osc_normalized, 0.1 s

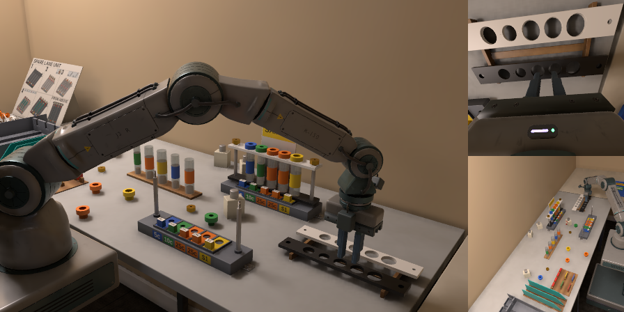R 483 -509 54, 1 1 -100, -4 -100 -1, 22. Base. Camera -361 -819 582, 76 56 -33, 60 -80 2

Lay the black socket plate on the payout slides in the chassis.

[0.000, 0.000, 0.000, 0.000, 0.000, 0.000, 0.60, 0.000, 0.000, 0.000]
